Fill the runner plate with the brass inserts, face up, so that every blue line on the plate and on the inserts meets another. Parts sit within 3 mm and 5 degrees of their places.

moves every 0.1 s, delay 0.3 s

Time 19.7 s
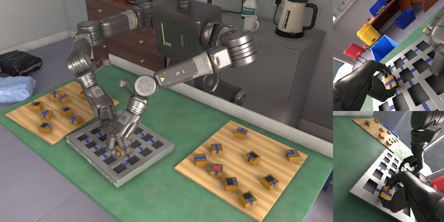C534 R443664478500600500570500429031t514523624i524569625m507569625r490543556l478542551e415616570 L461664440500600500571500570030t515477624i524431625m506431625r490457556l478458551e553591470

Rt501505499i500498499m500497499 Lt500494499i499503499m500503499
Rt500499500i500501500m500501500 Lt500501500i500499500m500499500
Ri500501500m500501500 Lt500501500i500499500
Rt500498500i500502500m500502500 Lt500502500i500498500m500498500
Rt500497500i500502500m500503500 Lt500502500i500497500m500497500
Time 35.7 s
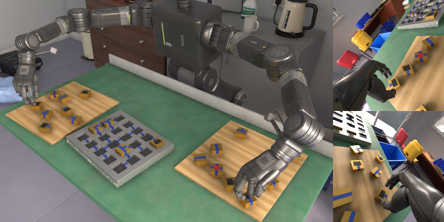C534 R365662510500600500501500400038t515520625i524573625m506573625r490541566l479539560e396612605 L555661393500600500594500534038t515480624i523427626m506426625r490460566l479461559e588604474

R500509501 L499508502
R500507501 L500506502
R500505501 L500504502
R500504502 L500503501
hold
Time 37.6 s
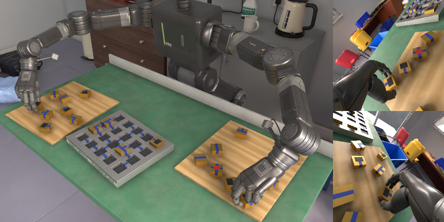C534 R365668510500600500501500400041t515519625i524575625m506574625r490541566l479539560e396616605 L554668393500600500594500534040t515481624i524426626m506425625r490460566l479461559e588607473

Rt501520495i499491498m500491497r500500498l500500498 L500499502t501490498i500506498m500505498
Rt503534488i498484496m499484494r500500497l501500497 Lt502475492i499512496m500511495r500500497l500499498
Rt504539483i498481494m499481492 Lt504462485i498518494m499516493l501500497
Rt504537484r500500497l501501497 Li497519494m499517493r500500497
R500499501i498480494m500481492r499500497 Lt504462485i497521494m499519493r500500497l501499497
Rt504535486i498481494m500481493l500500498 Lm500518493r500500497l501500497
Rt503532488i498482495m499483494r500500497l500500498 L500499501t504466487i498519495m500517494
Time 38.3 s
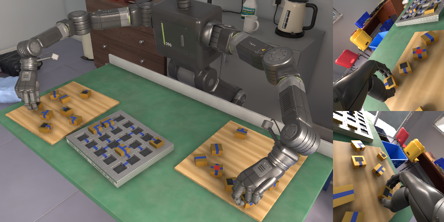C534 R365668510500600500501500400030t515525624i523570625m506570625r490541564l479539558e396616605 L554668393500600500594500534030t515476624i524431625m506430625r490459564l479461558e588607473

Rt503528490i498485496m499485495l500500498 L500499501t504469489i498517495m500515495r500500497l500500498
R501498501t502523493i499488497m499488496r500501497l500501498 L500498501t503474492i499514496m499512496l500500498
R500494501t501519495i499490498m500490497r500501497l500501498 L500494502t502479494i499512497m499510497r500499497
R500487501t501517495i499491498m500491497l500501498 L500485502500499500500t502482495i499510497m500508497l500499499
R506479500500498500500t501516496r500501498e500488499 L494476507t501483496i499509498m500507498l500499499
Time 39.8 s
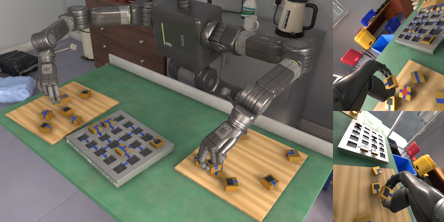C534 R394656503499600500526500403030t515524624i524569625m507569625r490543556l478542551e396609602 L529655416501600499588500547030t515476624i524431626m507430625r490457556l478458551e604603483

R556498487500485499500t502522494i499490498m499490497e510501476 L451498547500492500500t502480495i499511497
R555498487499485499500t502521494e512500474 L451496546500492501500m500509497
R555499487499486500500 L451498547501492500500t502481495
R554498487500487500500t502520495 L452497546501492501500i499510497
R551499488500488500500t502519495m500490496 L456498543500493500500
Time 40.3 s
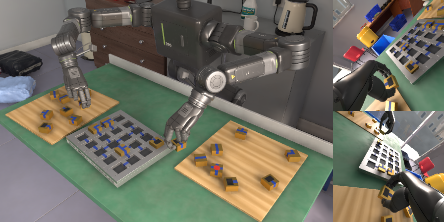C534 R419656496500600500548501412031t515524624i524570625m506570625r490543556l478542551e400609592 L507655437500600500581500559030t515476624i524431626m506430625r490457556l478458551e598597480

R544500490500490500500 L462498537500494501500
R531503493499494500500i499490498 L473499527500496501500t502479494i498511497
R518505497499496499500e507502490 L483500517501497501500t502477493m499510496
Re503501496 L493499508i498512497
Lt502476493i499513497m500511496
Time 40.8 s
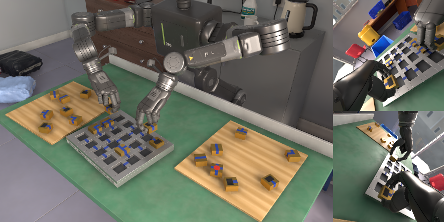C534 R447657489499600500568501427031t516524624i524570626m507570625r490543556l478542551e408609579 L481654460500600500573500569031t515477624i524431625m506431625r490457556l478458551e575582475

R500498501 Lt502474492
Rt501519495i499491497m499491497 L500498501i499514496m500512496
Lt502475492m499511496
Lt502476493i498513497
R500499502t501521494i499490498m500490497 Lt502478493i498511497m499510496
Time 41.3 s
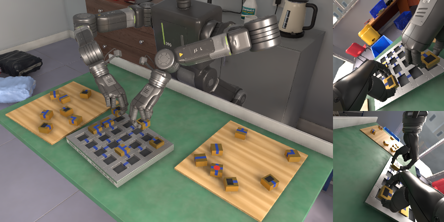C534 R452658487500600500571500429031t516524624i524570626m507569625r490543556l478542551e409610577 L477655464499600501571500571030t515476624i524431625m506431625r490457556l478458551e570580475

R499503502t502524493i498488497m500489496 Lt502478494
R499507501t502525492m500488496 L500498502499500499500t502479494m500509497
R499507501
R500506501t502524493 Lt502478494
R500505501
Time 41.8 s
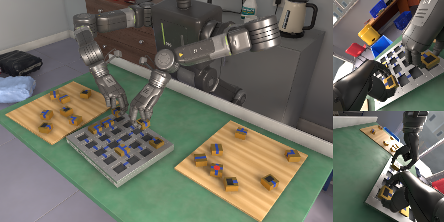C534 R452659487500600500571499429031t516524624i524570625m506570625r490543556l478542551e409610577 L477655464499600501571500571030t515476624i523431626m506431625r490457556l478458551e570580475

R500506501
R500505501
R500505502
R499505501
hold
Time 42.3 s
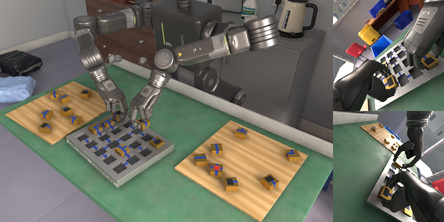C534 R452663487500600500571499429031t516524624i523570625m507570625r490543556l478542551e409613577 L477655464500600500571500571030t515476624i523431626m506431625r490457556l478458551e569580475

R500499502
hold
Rt501522493i499489497m499489496 L500498501
R500500502t500511498i500495499m499495499
Rt501500500i500501500m501500500
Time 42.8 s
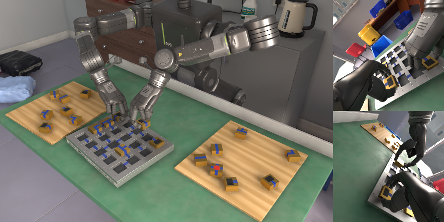C534 R452665487500600500571500429031t516524624i523570625m507570625r490543556l478542551e409614576 L477655464500600500571500571030t515476624i523431625m506431625r490457556l478458551e569580475

Rt500499500m500501500
Rt500498500i500501500m500502500
Rt500498500i500502500m500502500
R500500501t500497500i500502500m500502500
Rt500497500m500502500
Rt500497500m500502500
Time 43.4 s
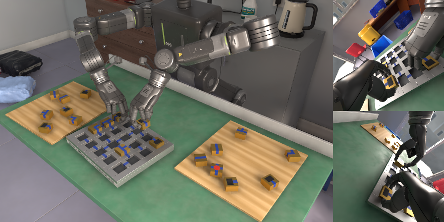C534 R452665487500600500571500429034t516523624i524572625m506572626r490543556l478542551e409614577 L477655464500600500571500571030t515476624i523431625m506431625r490457556l478458551e569580475

Rt500497500i500499500 L499498502
Rm500502500 L498498504
R500499502 L495498506e495503498
Rt500498500 L492497509e491502498
R500492502500501500500 L489498511e488498499
R499483502500502501500m501500500 L488497512
R490474512500508500500t499500500m500499500r500499502l500499501 L489498512t501479494i499511497
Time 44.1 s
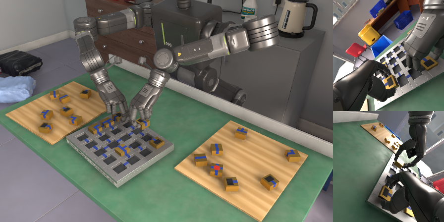C534 R452665487500600500571499429039t516520624i524573625m507574625r490543556l478542551e409614576 L476655465500600500571500571030t515476624i523431625m506431625r490457556l478458551e568580474

R477470528500516500500t500501500r501497504l501498505e480474533 L489497512
R464474542500523500500t499502500r500499505l500499503e473471551 L489498512
R458483548500526500500r500499503l501499506e474476560 L488498512
R457493550500528499500m500499500r500500502 L489499511t502478493m499510496
R457497549500529500500r500500502l501499504 L489499511
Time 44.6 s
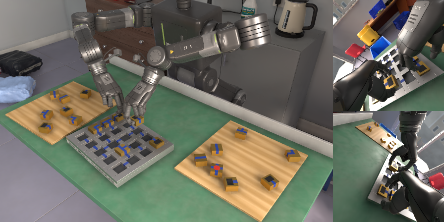C534 R448657492500600500562500422040t515519624i524573625m507574625r490542558l478541552e405608583 L470655470500600500571500571030t515476624i523431625m506431625r490457556l478458551e561578474

R458500549500529500500r500500502 L490500511
R457501550501529500500i500501500r500500502e493494558 L490501511t502475493i499513497m500511496
R459506548501527500500r500500502l500500501e497498553 L491502510t502473491i499514496m500513495
R462513544501524500500r500500502 L492503509t502472491i499515496
R472518532500518500500r500500502 L494504506t502473491i498514496
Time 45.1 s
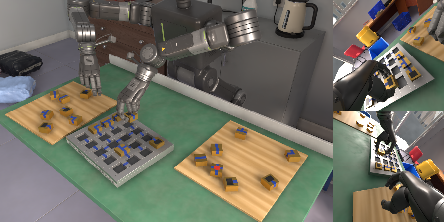C534 R426653516500600499519499402038t515520624i524573625m507573625r490541562l479539559e395600614 L465655475500600500571500571030t515476624i523431625m506431625r490457556l478458551e554577475

R486520517500511500500 L498504503t502474492m500512496
R496514506501505500500r500499501 L500502500t503475493i498513497
R500506502501502500500r500499501 Lt502476493i499512497m500511496
Lt502477493
Lt502478494i499511497m499510496
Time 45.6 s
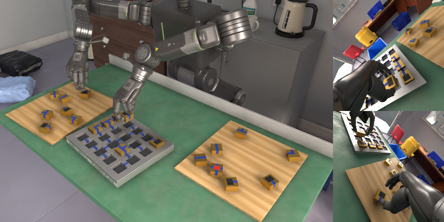C534 R410659534500600499482499402038t515520624i524574625m507573625r490541565l478539560e394602634 L461658479501600500571500571030t514476624i524431625m506431625r490457556l478458551e548577475

R501499500 Lt502480495m499509497
Li498510498
Lt502481495
R501499500
L502499499
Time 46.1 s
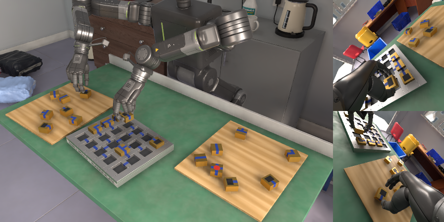C534 R409661534500600500480500402038t515520624i524574625m507573625r490540566l478539560e394603634 L461658479500600500571500571030t515476624i524431626m506431625r490457556l478458551e548577475

R501499500
Lt502479495i499511497
hold
hold
R502502500t500497500i500503500m500504500 L500502501
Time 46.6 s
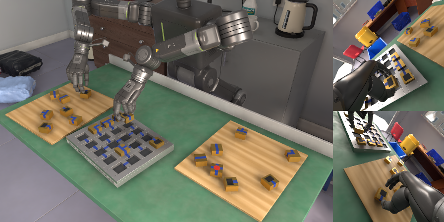C534 R409662534500600500481500402038t515520624i524574625m507573625r490540566l478539560e394603634 L461658478500600500571500571031t515476624i524431626m506431625r490457556l478458551e548577475

R503506500 L500506501
R503509501 L501508501t503480494i499510497
R502510501 L501507500
R501509501 L501506501
R501507500 L501506501t502478494i499511497m500510497
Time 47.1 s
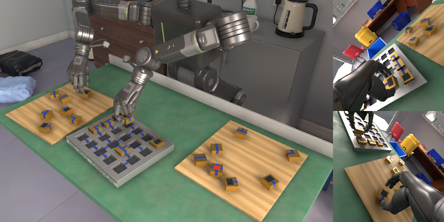C534 R410663534500600500480500402044t515518624i524576625m507577625r490540566l478539560e394604634 L461660478500600500571500571031t515476624i524431626m506431625r490457556l478458551e548578475

R500505500 L501506501t502475493i498513497m500512496
R501503501 L501506500t502473491i498514496
L501505501m499512495
Lt503474492
R500499500 Lt504474492
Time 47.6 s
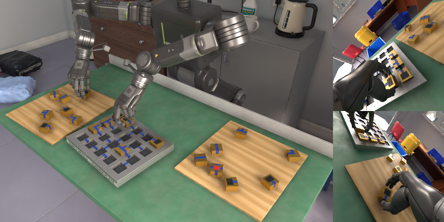C534 R410668534500600500481500402045t515518624i524577625m507577625r490540566l478539560e394606633 L461664478500600500571500571030t515476624i524431625m506431625r490457556l478458551e546580474

Lt504473491m500513495
hold
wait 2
R500498501
hold
hold
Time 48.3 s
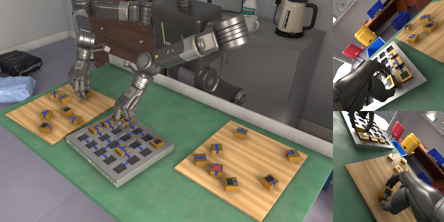C534 R410668534500600500481500402045t515518624i524577625m507577625r490540566l478539560e393606633 L461664478500600500571500571030t514476624i523431625m506431625r490457556l478458551e546580474

hold
L501498502
L501493502t505474492i499513497
L500487501
L501481500
L503475499t502475493m499511496e511493502
L508474495500501500500e518495501
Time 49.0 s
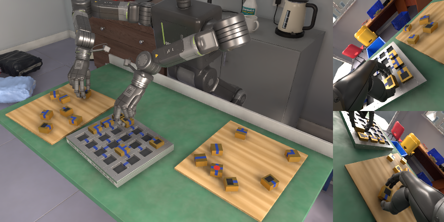C534 R410668534500600500481500402045t515518624i524577625m507577625r490540566l478539560e394606633 L461663478500600500571500571030t516476624i524431625m506431625r490457556l478458551e547580474

Re500497499 L520477483500503500500t502477493i498512497e533498500
L532483472500504500500t501478494m500510496
L540490465500504500500t501479494i499511497
L543495462500505500500t501478494i499512497
L544497461500506500500
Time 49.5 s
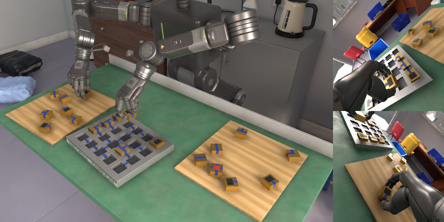C534 R410668534500600500480500402045t515518624i524577625m507577625r490540566l478539560e393606633 L466653474500600500572500569030t516476624i524430626m506431625r490457556l478458551e555576475

L544498461500506500500
L543498461500506500500
L543498461500506500500e541528508
L542498462500506500500t502476493
L543498462499506500500
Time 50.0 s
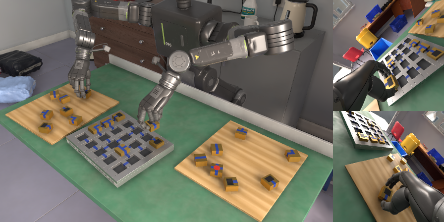C534 R410668534500600500481500402045t515518624i524577625m507577625r490540566l478539560e394605633 L487651454500600500579500562030t516476624i524431625m506431625r490457556l478458551e581584476

L543498462499506500500
L543498463499506499500
L543498462500506499500
L542498462500507499500
L542498462499506500500
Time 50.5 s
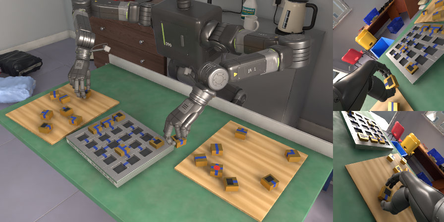C534 R410668534500600500481500402045t515518624i524577625m507577625r490540566l478539560e393605633 L509651435499600500584500554030t516476624i524431625m506431625r490457556l478458551e599597481

L542498463499506500500
L542498463499506500500
L541498463499506499500
L542500462499506499500
L541503463500505499500
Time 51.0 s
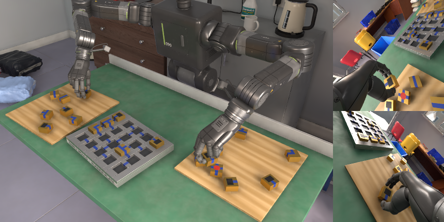C534 R410668534500600500481500402045t515518624i524577625m507577625r490540566l478539560e393605633 L531651415499600501590500544030t516476624i524431625m506431625r490457556l478458551e604602483

L538509466500505500500
L531513472499504500500
L521515483
L511514492499501499500
L503515499
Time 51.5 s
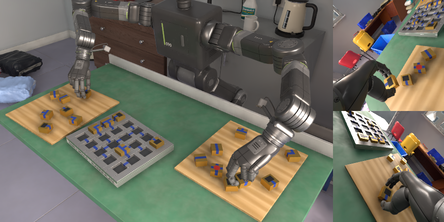C534 R410668534500600500481500402045t515518624i524577625m507577625r490540566l478539560e393605633 L551655397499600501593500536030t516476624i524431625m506431625r490457556l478458551e594600477

L500516501
L500514502
L500510501
L500506501
L500504501
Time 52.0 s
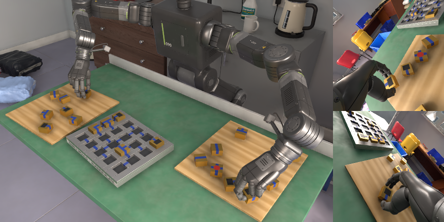C534 R410668534500600500481500402045t515518624i524577625m507577625r490540566l478539560e394605633 L555664393500600500594500534030t516476624i524431625m506431625r490457556l478458551e588604474

hold
L500499502
hold
Lt501476493m499511496
hold
